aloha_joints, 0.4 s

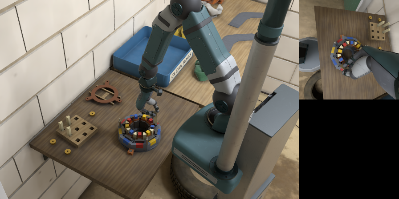R joints -4 34 130 16 -52, 385 3 146, -33 -50 -80, 45 66 -60, 7, tips 15 32 125, 24 53 126, 6 55 125. Torso joints 789. Base. Camera -300 812 1214, 48 -55 -68, -72 -70 5
[-0.063, 0.599, 2.262, 0.276, -0.913, 0.07, 0.015, 0.032, 0.125, 0.024, 0.053, 0.126, 0.006, 0.055, 0.125, 0.789, 0.000, 0.000, 0.000]

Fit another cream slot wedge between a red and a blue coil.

[-0.063, 0.616, 2.256, 0.267, -0.911, 0.00, 0.016, 0.038, 0.123, 0.023, 0.049, 0.125, 0.006, 0.053, 0.124, 0.789, 0.000, 0.000, 0.001]
